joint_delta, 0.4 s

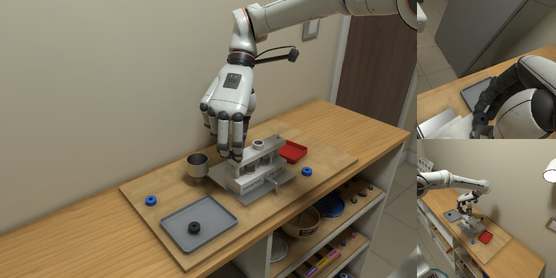R joints 3 24 86 -5 111 -164, 557 80 151, 1 1 -100, -50 87 0, 18, tips 22 45 177, 34 85 178, 8 84 178, -14 61 79, -31 59 72. Torso joints 504. Base. Camera 63 507 577, 70 -49 -52, -59 -81 -4

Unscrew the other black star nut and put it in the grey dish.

R525443582618363677507t500496500i500504500m500503500r500500500l501500500
